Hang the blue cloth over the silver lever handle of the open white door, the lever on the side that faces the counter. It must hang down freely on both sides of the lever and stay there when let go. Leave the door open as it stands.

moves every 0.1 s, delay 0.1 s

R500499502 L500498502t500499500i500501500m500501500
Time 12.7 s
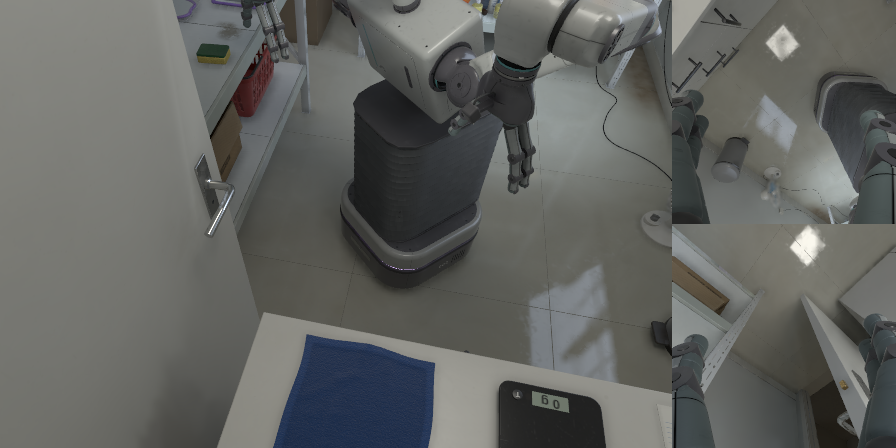C552 R463637479500600500554500416126t500425646i512574647m488574647e464610570 L561637391500600500446500584126t500575645i512426647m488426647e628612450

L497502499t500494500i500506500m500506500
L491507494499500500500t500488500i500512500m500512500
L483514487499500501500t500488500i500512500m500512500
L476519481t500490500i500511500m500511500
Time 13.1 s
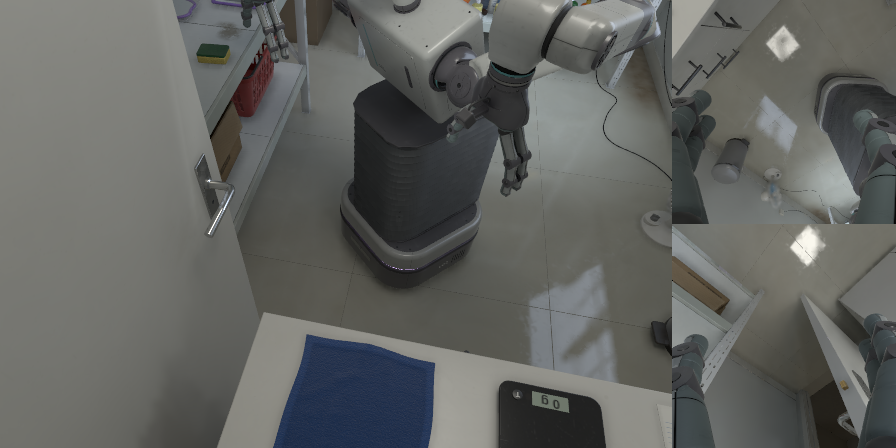C552 R463637479500600500554500416126t500425646i512574647m488574647e464610570 L559639389500600500446500584115t500567646i512435647m488435647e627612449

L471523478498501502500t500493500i500511500m500511500
L468525476t500495500i500511500m500511500
R501498502 L468525476498500502500t500495500i500511500m500511500
L468526475498500502500t500494500i500511500m500511500e470501480
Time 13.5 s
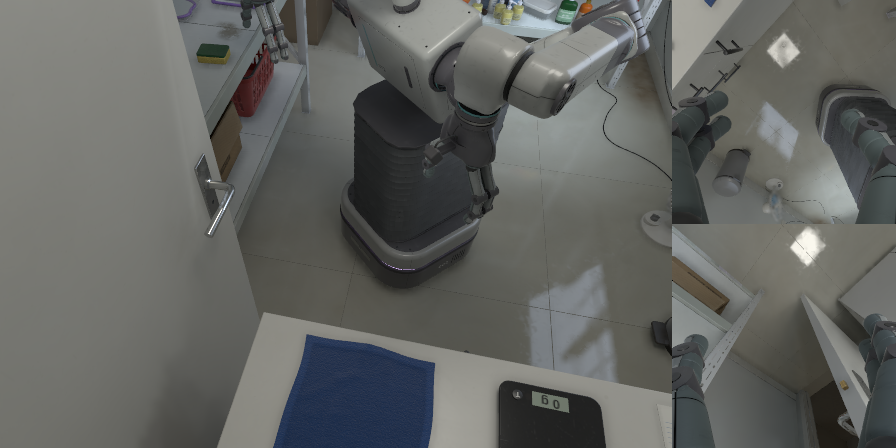C552 R463637479500600500554500416126t500425646i512574647m488574647e464610570 L546649379498600498447500585093t500558646i512448647m488448647e620613441

L468525475497500502500t500493500i500511500m500511500
L468525475497500502500t500492500i500511500m500511500
L467526475497501502500t500491500i500512500m500512500
L467527474498501502500t500491500i500505500m500505500e470516473
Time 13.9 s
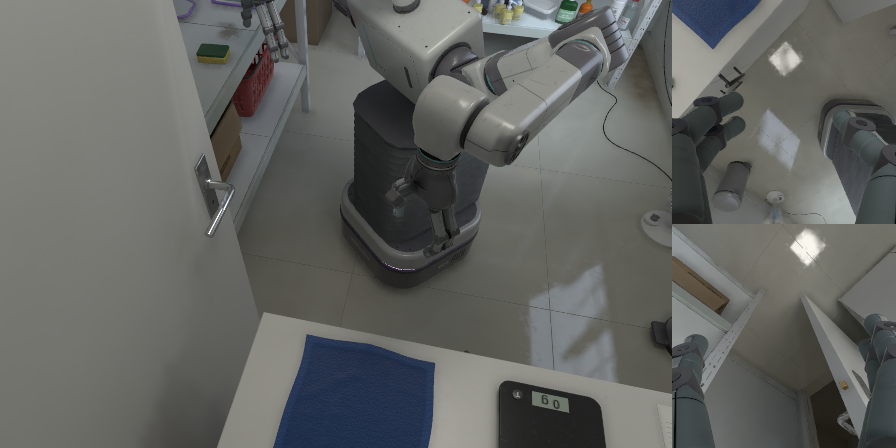C552 R463637479500600500554500416126t500425646i512574647m488574647e464610570 L531662366496600495447502585070t500548646i512462647m488462647e605614431

L468526475498500502500t500491500i500505500m500505500e469518474
L469526475498500502500t500492500
L468526475497501502500t500499500i500501500m500501500
L467525475497501502500t500494499i500507499m500507499
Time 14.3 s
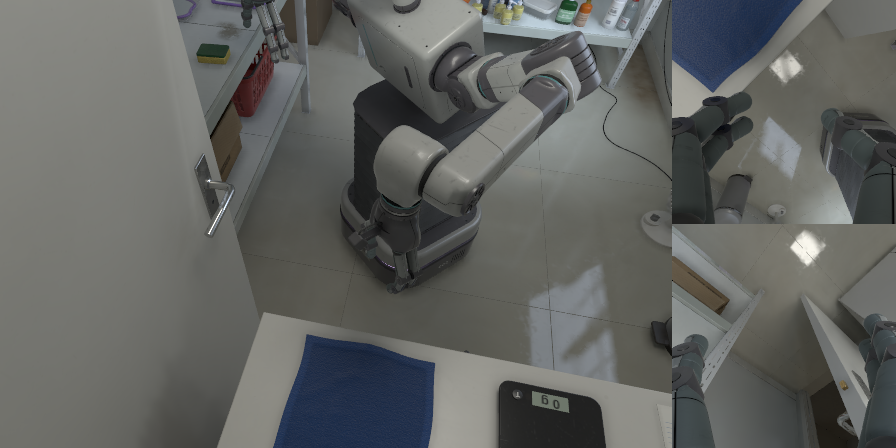C552 R463637479500600500554500416126t500425646i512574647m488574647e464610571 L519672356494600493447502585057t500540646i512466647m488466647e596619424

L468525476497500502500t500497500i500501500m500501500
L467526475498500502500t500495500
L469528476498500502500t500495499i500502499m500502499
L471530478498501502500t500498500i500499500m500499500
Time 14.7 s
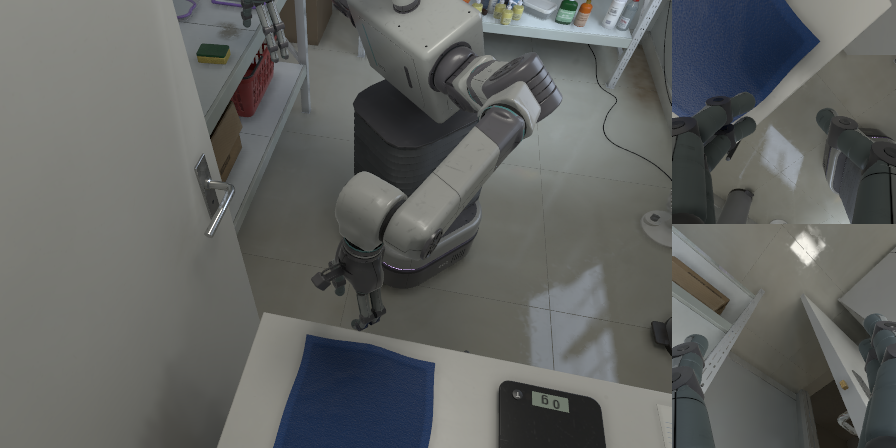C552 R463637479500600500554500416126t500425646i512574647m488574647e464610571 L505684345492599491448503585051t500536646i512468647m488468647e580626419

L475532481
L479531485
L485526490
L490518494
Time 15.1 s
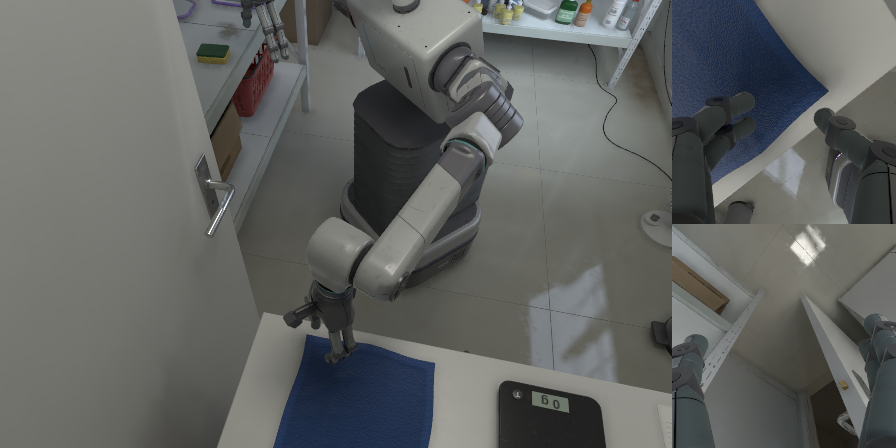C552 R463637479500600500554500416126t500425646i512574647m488574647e465610571 L495698337491599490448504586050t500534646i512468647m488468647e566637414

L495510498
hold
hold
hold
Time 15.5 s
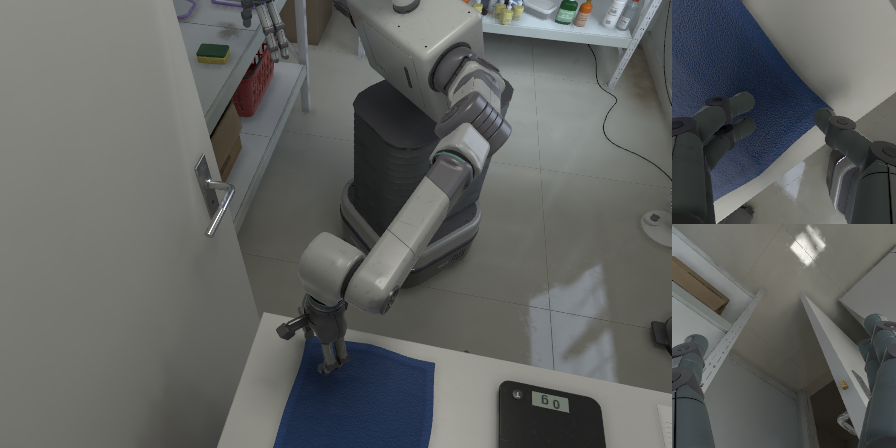C552 R463637479500600500554500416126t500425646i512574647m488574647e465610571 L493702336490599490448504586050t500534646i512468647m488468647e562641413

hold
L501498501
L501500501
L501506502
L502512502
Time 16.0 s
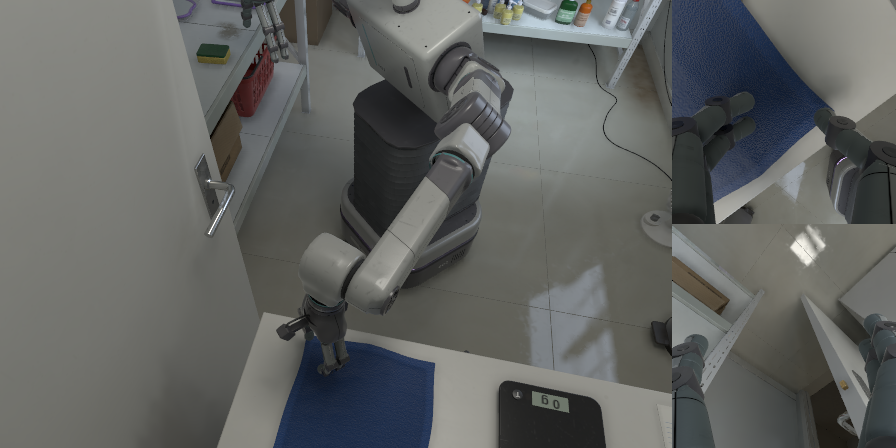C552 R463637479500600500554500416126t500425646i512574647m488574647e464610571 L493703335490599490448504586050t500534646i512468647m488468647e562641413

L502513502
L502511502
L501507502
L501504503
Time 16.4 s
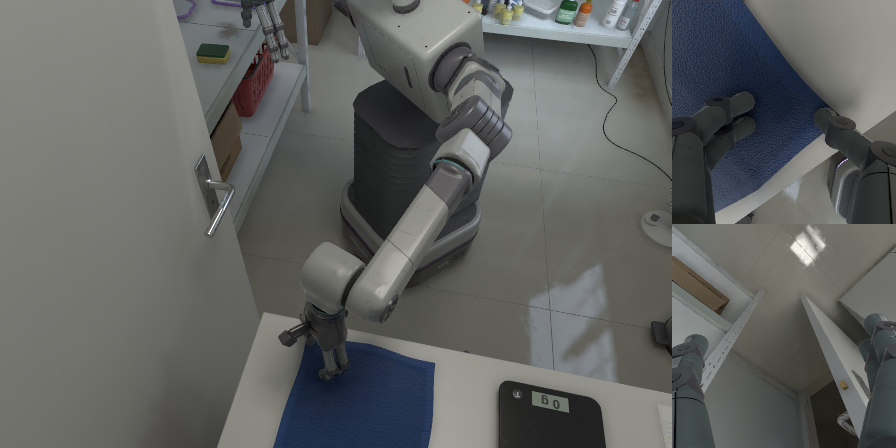C552 R463637479500600500554500416126t500425646i512574647m488574647e464610571 L493708335490599490448504585050t500535646i512468647m488468647e563643413

L501503503
hold
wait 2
Lt500499500i500501500
Lt500495500i500505500m500505500
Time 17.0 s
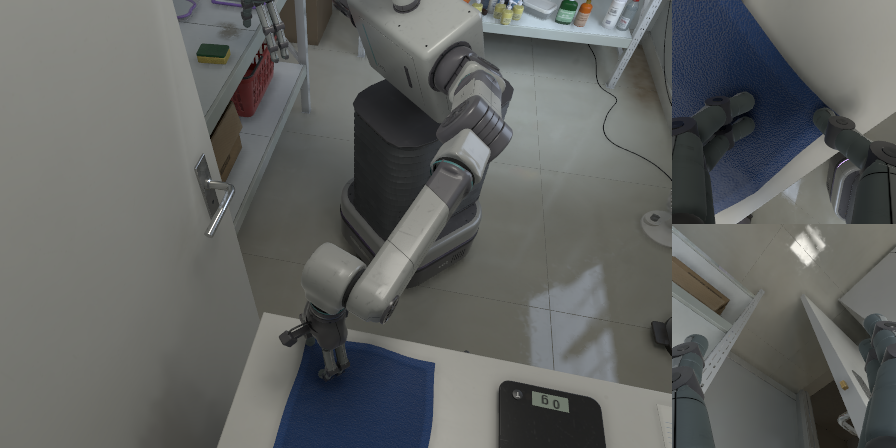C552 R463637479500600500554500416126t500425646i512574647m488574647e464610570 L493708336490599490448503585049t500534645i512468647m488467647e563643412

hold
Li500505500
L502501501t500495500i500505500m500505500
Lt500495500i500505500m500505500
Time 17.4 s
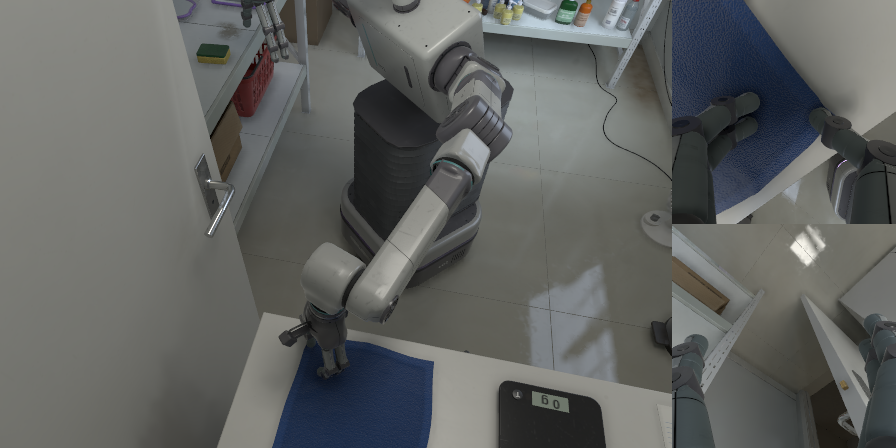C552 R463637479500600500554500416126t500425646i512574647m488574647e464610570 L493708335490599490448504585041t500530645i512473647m488470647e563643412

L501502502i500505500m500505500
Lt500495500i500505500m500505500
L501501502i500505500m500505500
Lt500496500i500505500m500505500
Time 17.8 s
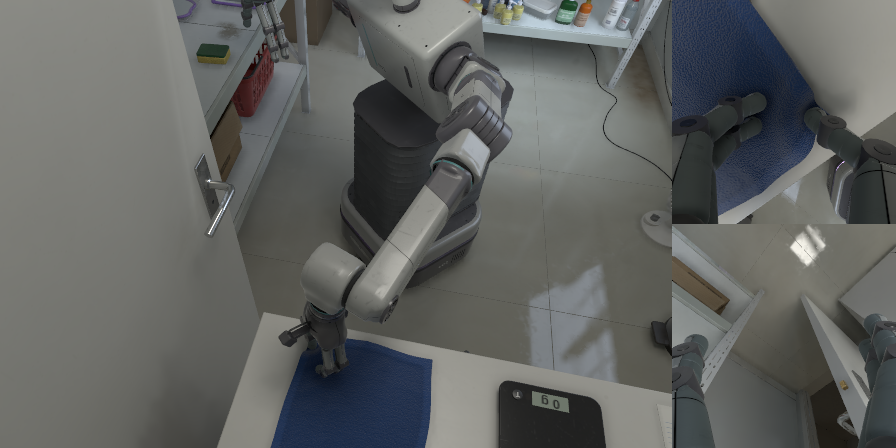C552 R463637479500600500554500416126t500425646i512574647m488574647e465610570 L493708336490599490448504585032t500525645i512478647m488474647e563643412

Lt500496500i500505500m500505500
Lt500496500i500505500m500505500
Lt500496500i500505500m500505500
Lt500496500i500505500m500505500
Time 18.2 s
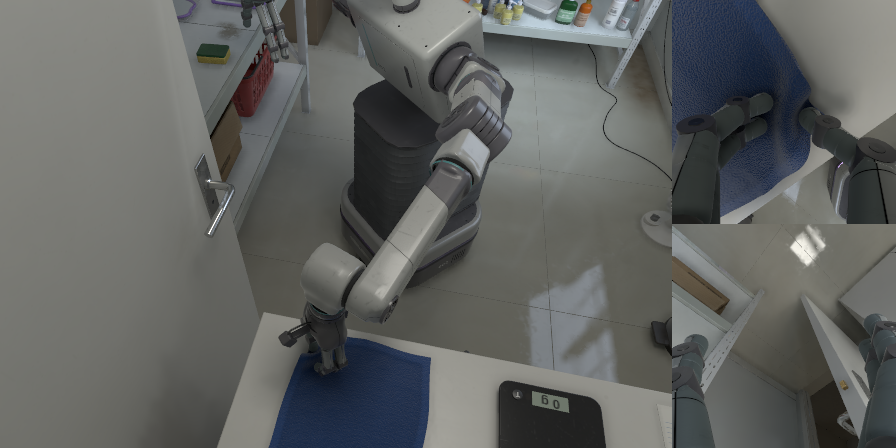C552 R463637479500600500554500416126t500425646i512574647m488574647e465610570 L493708335490599490448504585023t500521645i512483647m488479646e563643413

L501502502t500496501i500505500
Lt500496501i500505500m500504501
Lt500496501i500506500m500504501
Lt500495500i500506500m500505500
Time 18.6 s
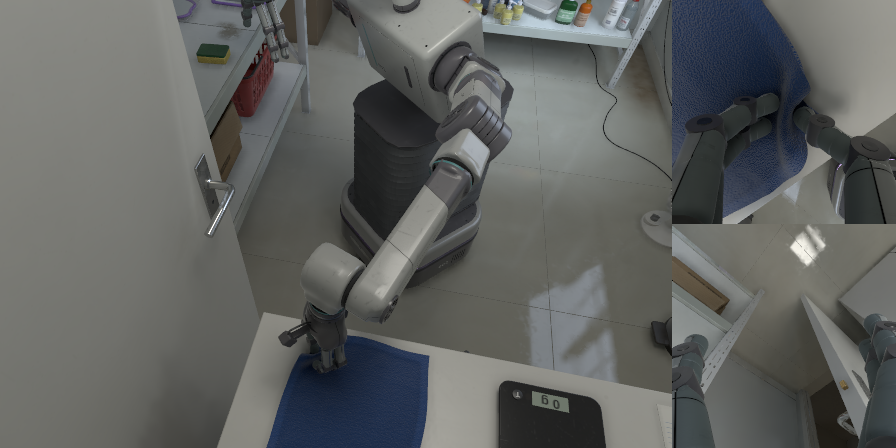C552 R463637479500600500554500416126t500425646i512574647m488574647e465610570 L493708335490599489448504585013t500516645i512489647m488482647e563643413

L502502502t500495500i500506500m500506500
Lt500495500i500506500m500505500
Lt500495500i500506499m500505500
Lt500495500i500507499m500505500
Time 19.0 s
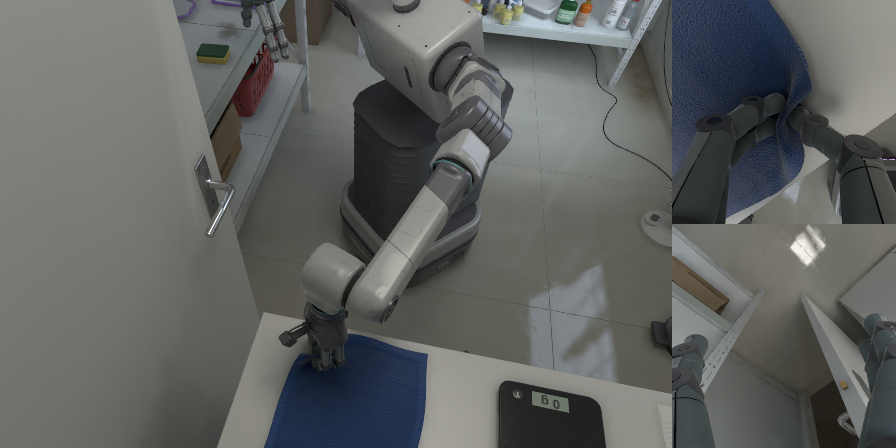C552 R463637479500600500554500416126t500425646i512574647m488574647e464610570 L493708335490599489448504585004t500512646i512493648m488488647e563643413

Lt500499500m500505500
L501502502i500503498m500505500
L501502502i500503498m500506500
Lt500499499m500506500
L501501503m500503500
Lt500489496i500510496m500507497
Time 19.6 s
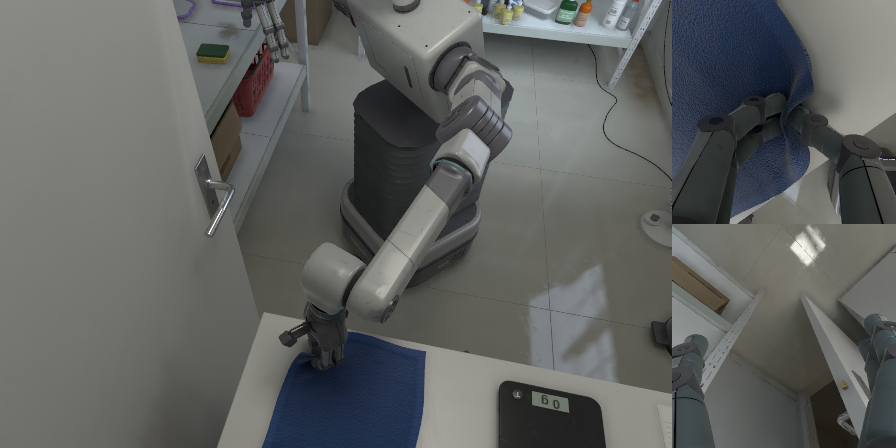C552 R463637479500600500554500416126t500425646i512574647m488574647e465610570 L493708335490599489448504585002t500513646i512494648m488493647e563643413

Lt500481491i500516492m500512493
Lt500475487i500520490m500517491
L501501502
hold
Lm500515492
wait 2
L501492504501497502500
L501483507502494505500
L501472510503490508500
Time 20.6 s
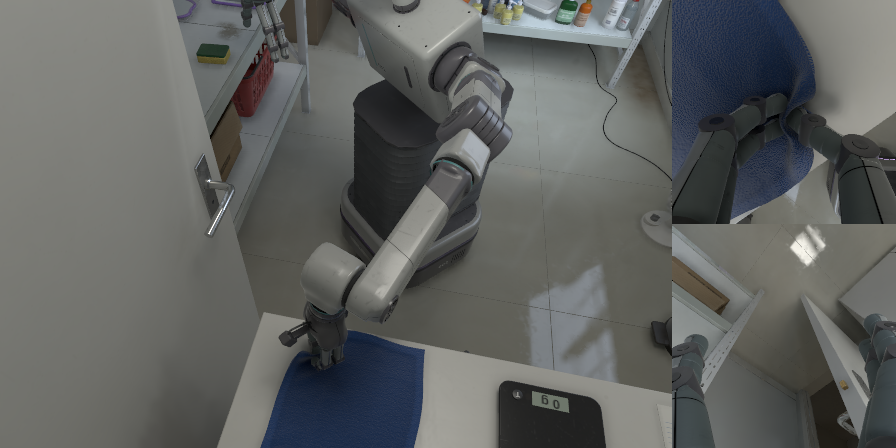C552 R463637479500600500554500416126t500425646i512574647m488574647e464610571 L493708336489599490447503585000t500510645i512495647m488495646e563643413

L502464513505487510500
L502460514506486511500
L501459514506486511500
L499459513506486511500
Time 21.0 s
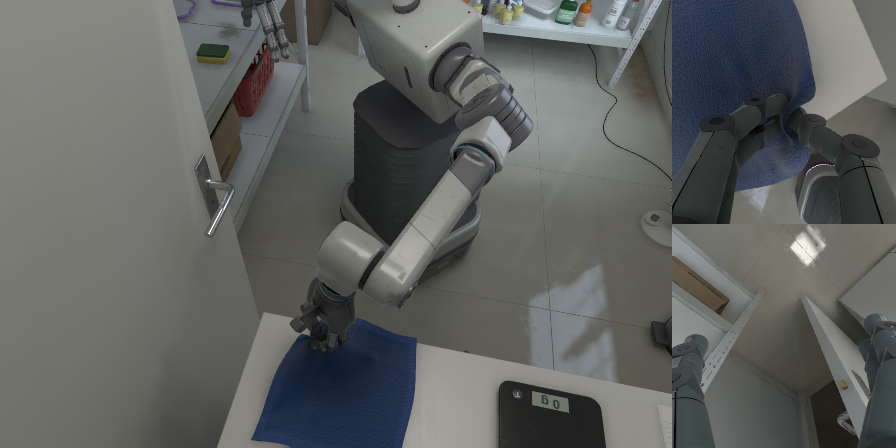C552 R463637479500600500554500416126t500425646i512574647m488574647e465610571 L493693340476597494433488573000t500510645i512495647m488495646e574635414

L497459513506486511500
L494459512506485511500
L490458512506485511500
L486457512506485511500
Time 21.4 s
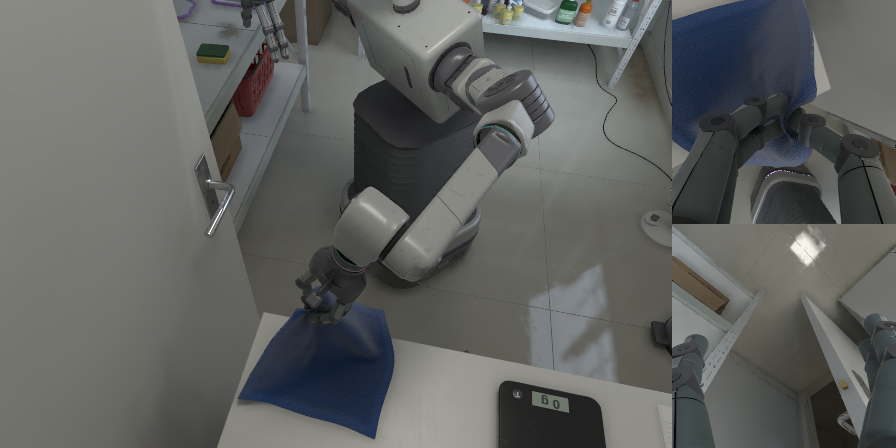C552 R463637479500600500554500416126t500425646i512574647m488574647e464610571 L491679344464593496423473558000t500510645i512496647m488495646e579631415

L482458511506486511500
L476458509505486512500
L471458508505486512500
L467458508506485512500
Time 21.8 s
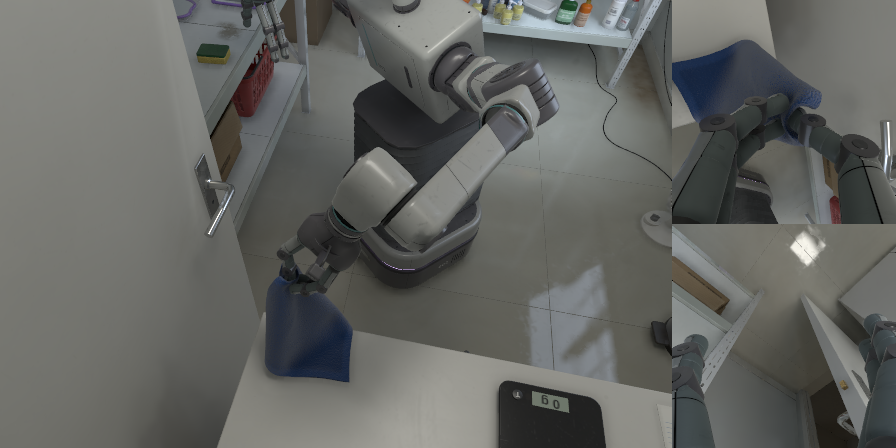C552 R463637479500600500554500416126t500425646i512574647m488574647e464610571 L482660348449586494419454536000t500510645i512496647m488495646e578626418

L466459509506486511500
L464459509505486512500
L464461509505485512500
L464471509505486511500e475504503
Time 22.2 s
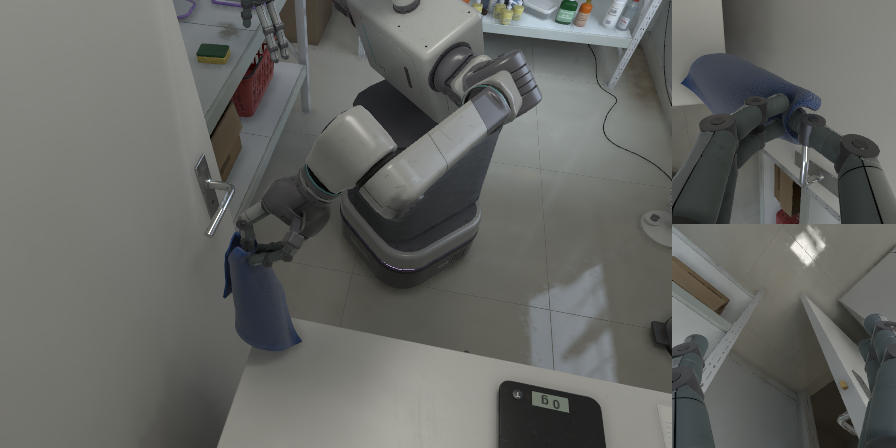C552 R463637479500600500554500416126t500425646i512574647m488574647e464610571 L469645350438578490422441518000t500510645i512496647m488495646e572624421

L463480511505487511500e478505502
L463493512505487510500e483505502
L463502514505487510500e487507500
L462508515505488510500e488509498
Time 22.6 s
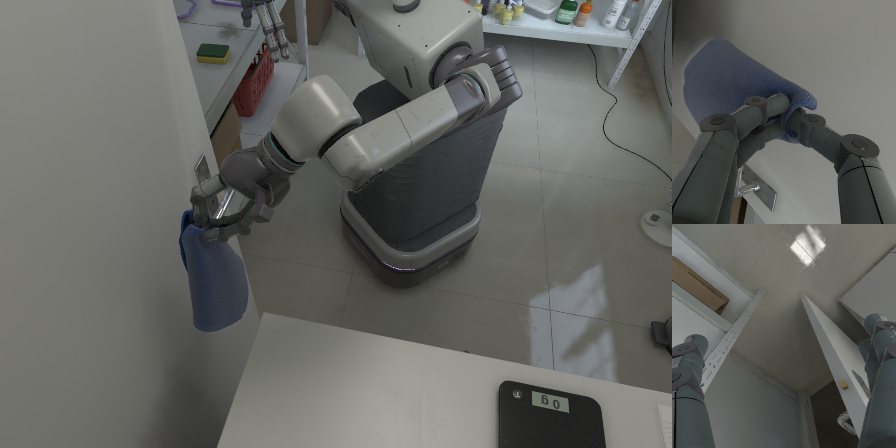C552 R463637479500600500554500416126t500425646i512574647m488574647e464610571 L453636354430569483430429498000t500510645i512496647m488495646e565624422

L464511515504489509500e486509498
L472509513503491507500e487508498
L479508511502494506500e488510497
L490502506501497504500e491508497
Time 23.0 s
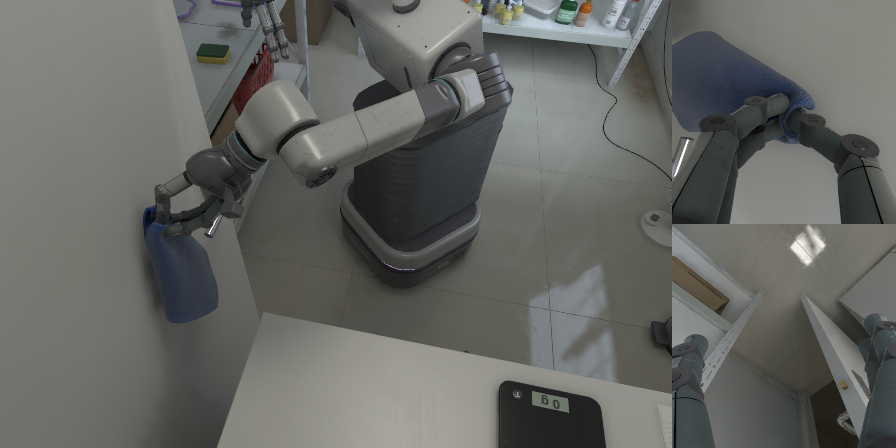C552 R463637479500600500554500416126t500425646i512574647m488574647e465610571 L438641359426562476440422483000t500510645i512496647m488495646e561626422

hold
L501497502
hold
hold
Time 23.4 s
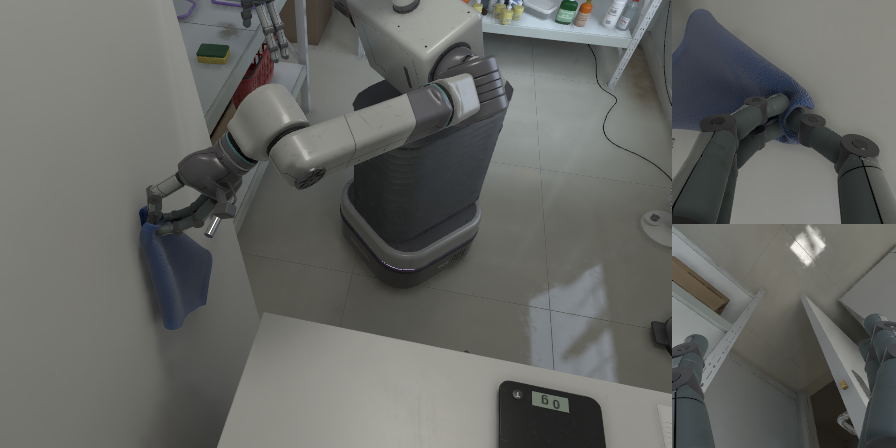C552 R463637479500600500554500416126t500425646i512574647m488574647e465610571 L435642360424560474443420480000t500510645i512496647m488495646e561627422

hold
L501498502
L501497504
hold
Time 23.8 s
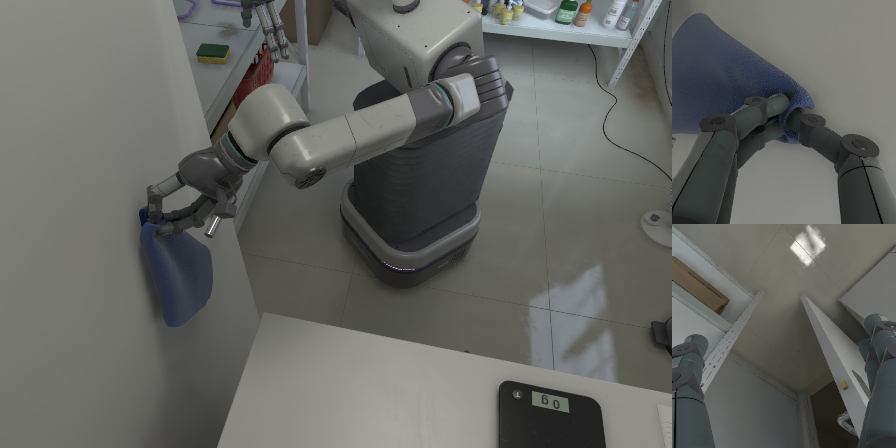C552 R463637479500600500554500416126t500425646i512574647m488574647e465610571 L435642360424560474443420481000t500510645i512496647m488495646e561627422

hold
hold
hold
L501498502
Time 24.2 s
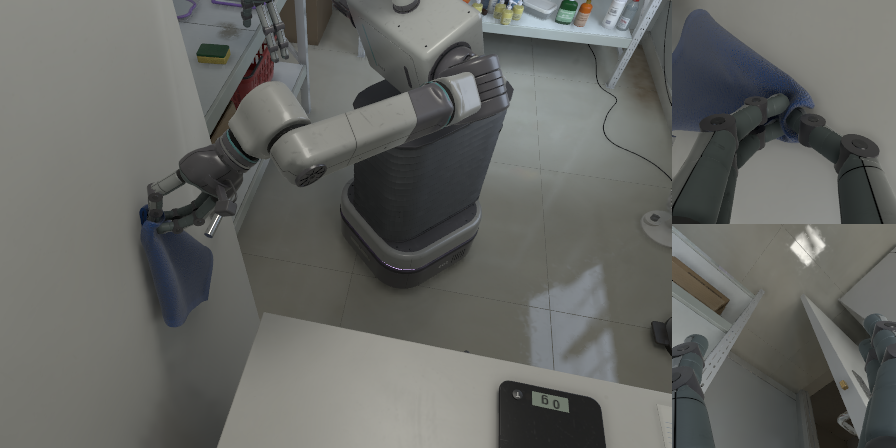C552 R463637479500600500554500416126t500425646i512574647m488574647e465610571 L436641360424560474443420481000t500510645i512496647m488495646e561627422

hold
hold
hold
hold
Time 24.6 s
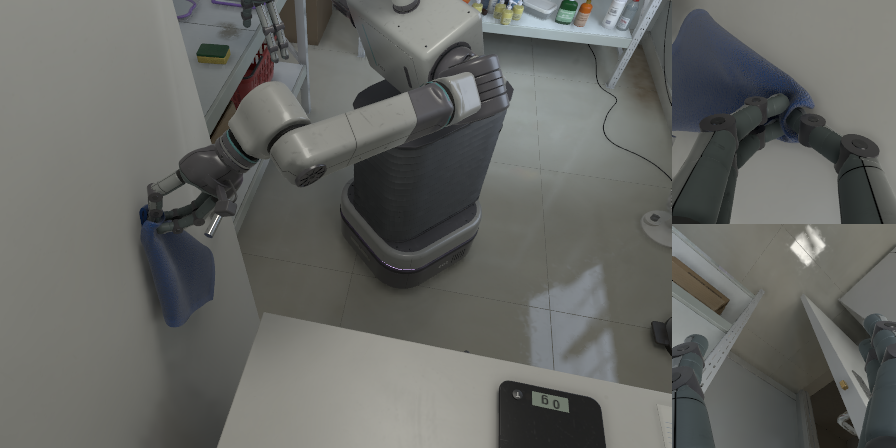C552 R463637479500600500554500416126t500425646i512574647m488574647e465610571 L436641360424560474443420481000t500510645i512496647m488495646e561627422

hold
hold
hold
hold
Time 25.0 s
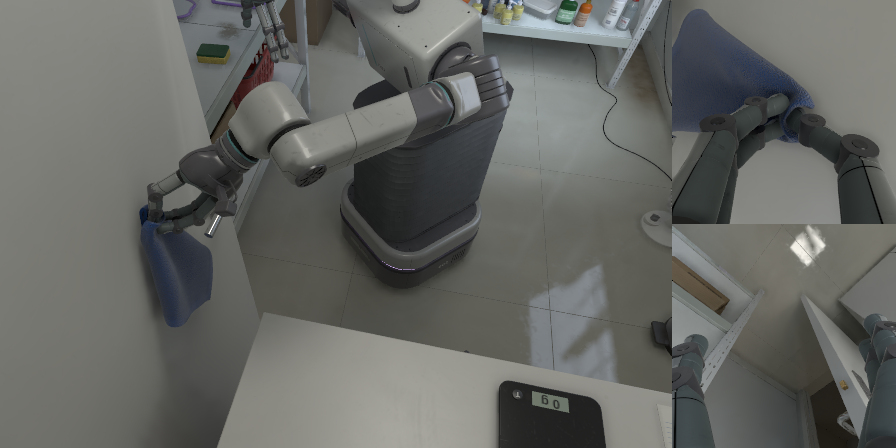C552 R463637479500600500554500416126t500425646i512574647m488574647e465610571 L436641360424560474443420481000t500510645i512496647m488495646e561627422

hold
hold
hold
hold
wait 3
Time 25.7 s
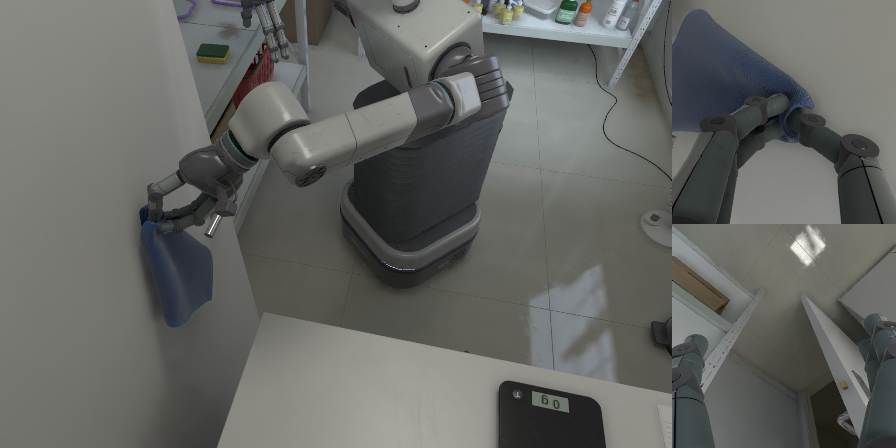C552 R463637479500600500554500416126t500425646i512574647m488574647e465610571 L436641360424560474443420481000t500510645i512496647m488495646e561627422

hold
L503504511
L505510522
L507513532500503500500
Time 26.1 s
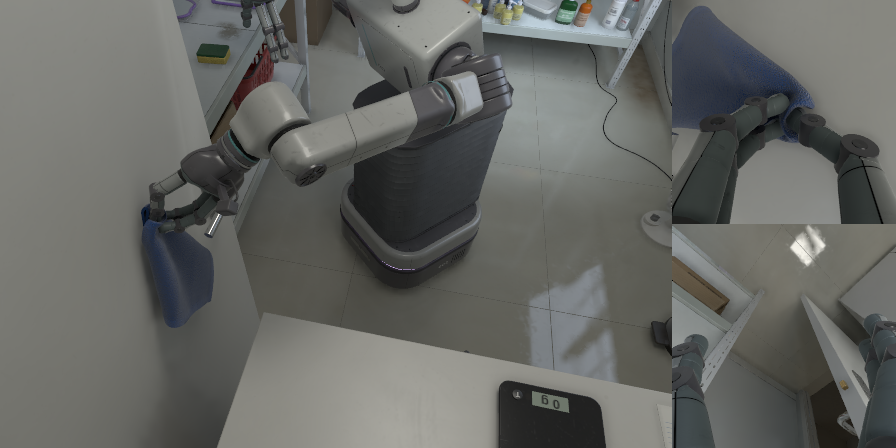C552 R463637479500600500554500416126t500425646i512574647m488574647e465610571 L436643363424560474443420481000t500510645i512496647m488495646e562626422

L509512536500506500500
L508510535500510500500
L507505530500513500500
L506502526500515499500
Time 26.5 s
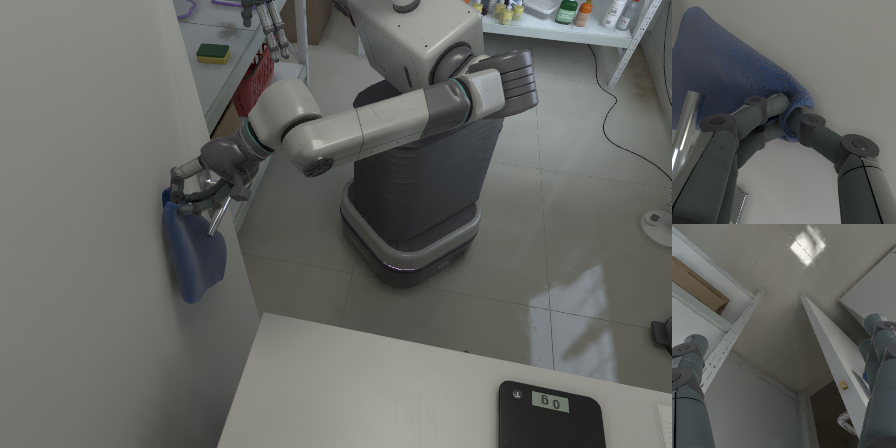C552 R463637479500600500554500416126t500425646i512574647m488574647e465610571 L439648376422560482442420487000t500510645i512496647m488495646e573624421

L507500525500516499500
L507500525500515500500
L510500525501515500500
L517500520501514500500
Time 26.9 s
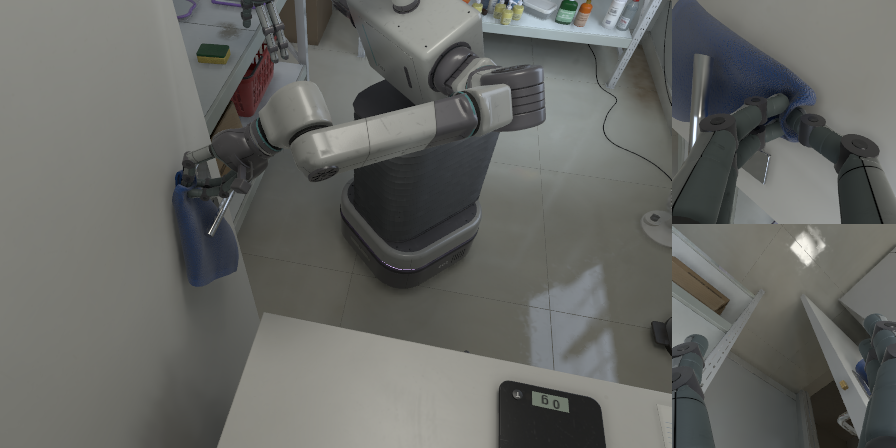C552 R463637479500600500554500416126t500425646i512574647m488574647e464610570 L442649386420560499440420500000t500510645i512496647m488495646e577628418

L526500512500511500500
L534501502500507500500
L538502495
L537509491500503499500
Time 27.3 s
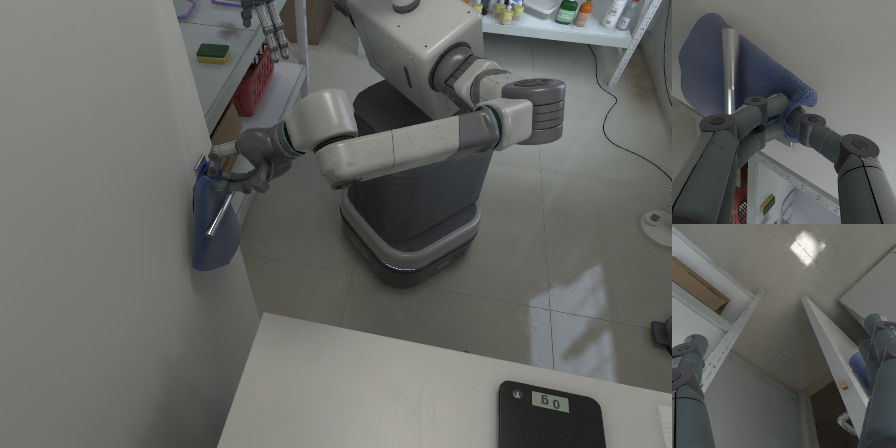C552 R463637479500600500554500416126t500425646i512574647m488574647e465610571 L453650390421560509440420507000t500510645i512496647m488495646e586632414

L533516492500503498500
L529524493500504497500
L525528495499505497500
L519532497499505498500
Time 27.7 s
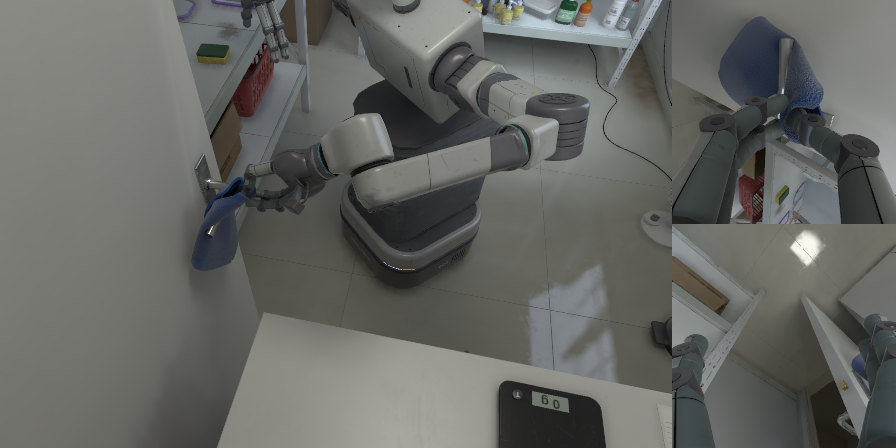C552 R463637479500600500554500416126t500425646i512574647m488574647e464610571 L466659386423562513439422510000t500510645i512496647m488495646e597639412

L512534499500504498500
L503535501500503498500
L495533503500503498500
L489532504
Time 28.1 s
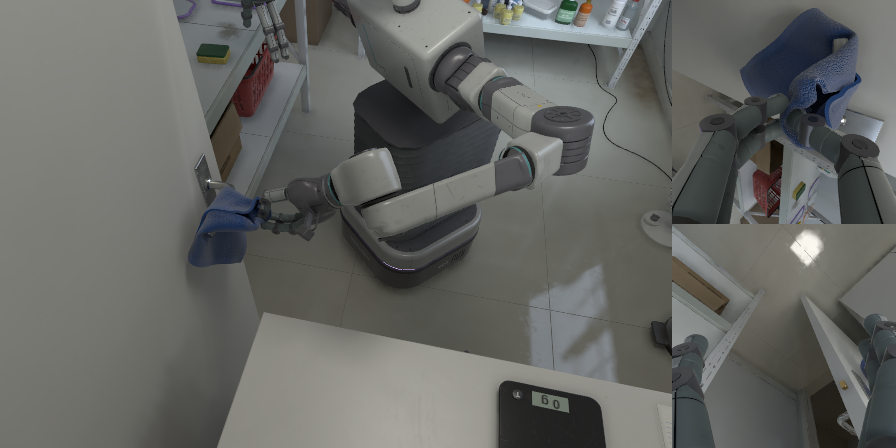C552 R463637479500600500554500416126t500425646i512574647m488574647e464610571 L469673385425564517437423514000t500510645i512496647m488495646e601645411

L486529505500500500500
L487524505
L490518504
L494509503
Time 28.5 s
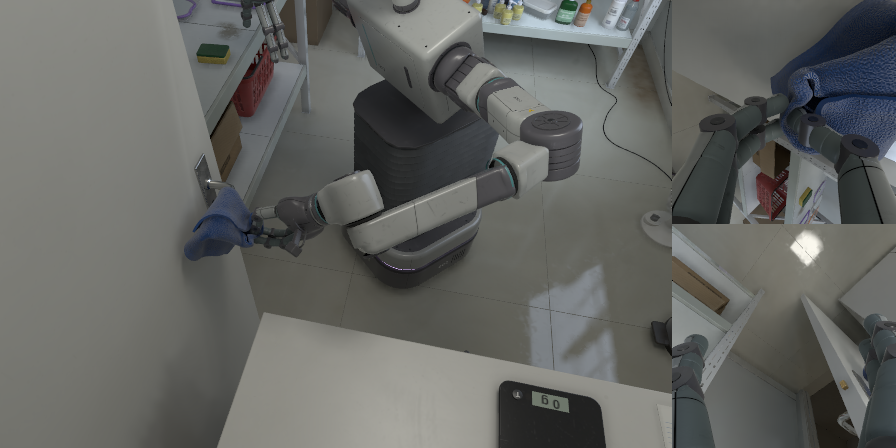C552 R463637479500600500554500416126t500425646i512574647m488574647e464610571 L464685386426565517437424514000t500510645i512496647m488495646e598647409

hold
hold
hold
hold
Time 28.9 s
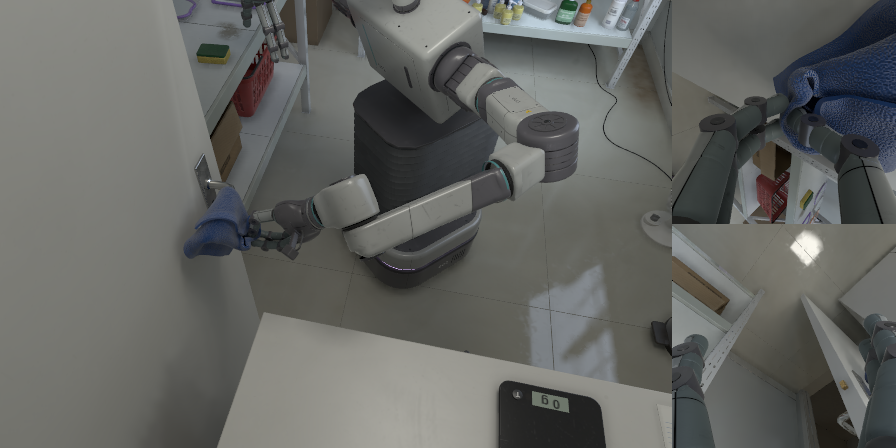C552 R463637479500600500554500416126t500425646i512574647m488574647e464610571 L463687387426565517437424514000t500510645i512496647m488495646e596648409

hold
L501497501
hold
hold
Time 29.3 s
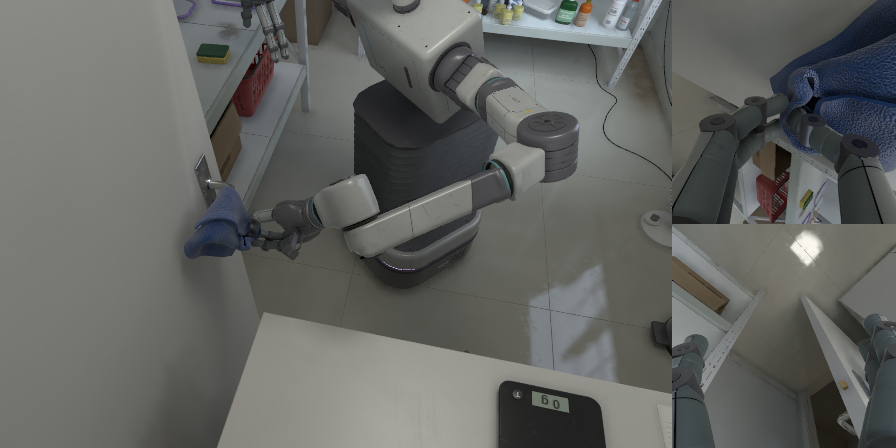C552 R463637479500600500554500416126t500425646i512574647m488574647e464610571 L463687386426565517437424514000t500510645i512496647m488495646e596648409

hold
hold
hold
hold
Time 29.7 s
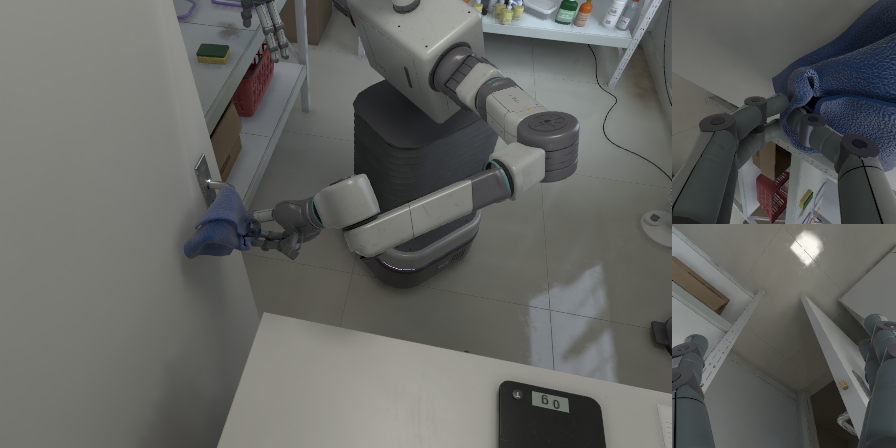C552 R463637479500600500554500416126t500425646i512574647m488574647e464610571 L463687386426565517437424514000t500510645i512496647m488495646e596648409

hold
hold
Lt500480489i500516491m500513493
Lt500491495i500504496m500502498
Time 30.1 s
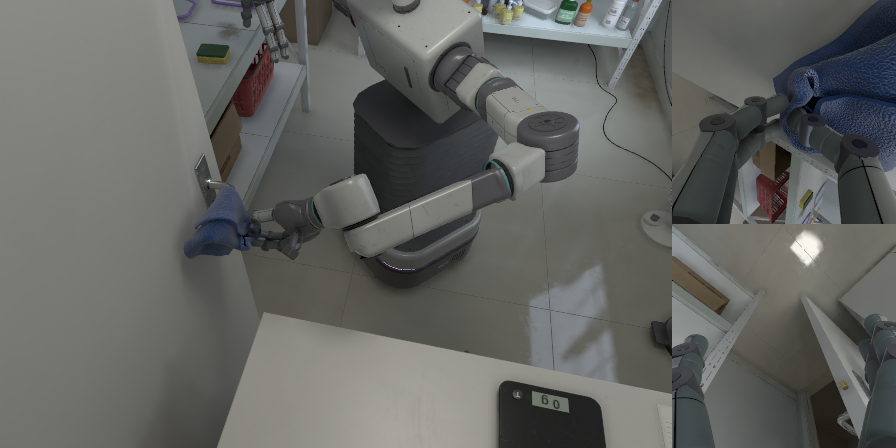C552 R463637479500600500554500416126t500425646i512574647m488574647e464610571 L463687386426565517437424514000t500510645i512496647m488495646e596648409

Lt500506499i500490499m500489500
Lt500512500i500484500m500484501
Lt500514501i500483500m500484501
Li500488500m500490501
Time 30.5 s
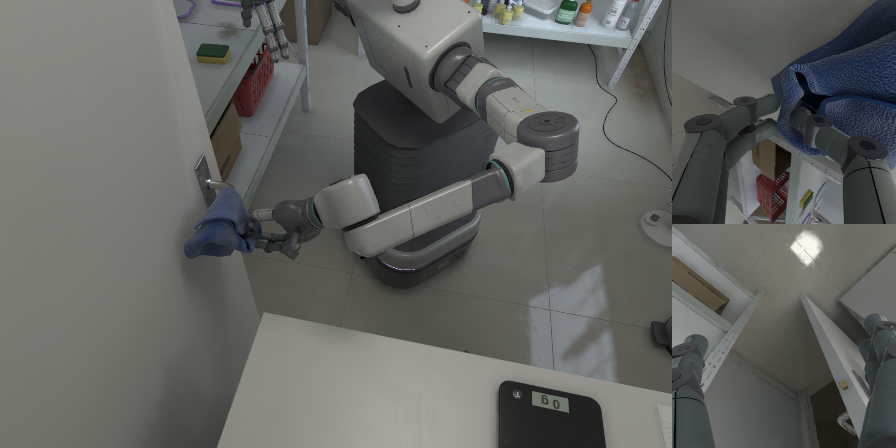C552 R463637479500600500554500416126t500425646i512574647m488574647e464610571 L463687386426565517437424514014t500516645i512486646m488485646e596648409

Lt500504500i500496500m500496500
hold
L504496501t500505500i500495500m500495500
L512492499t500510500i500490500m500489500
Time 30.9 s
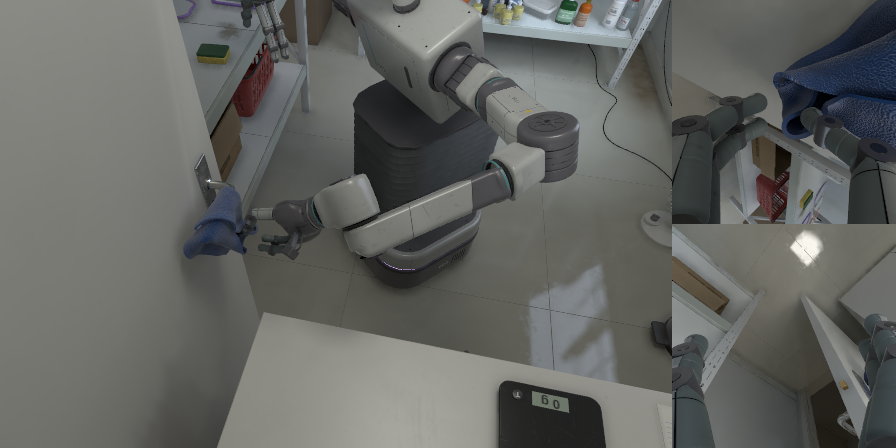C552 R463637479500600500554500416126t500425646i512574647m488574647e464610571 L463687386426565517437424514028t500523645i512478646m488478646e596648409

L522488497t500515500i500484500m500484500e513508500
L531484495t500518500i500482500m500482500
L535482493t500519500i500481500m500481500
L537481493t500517500i500482500m500482500
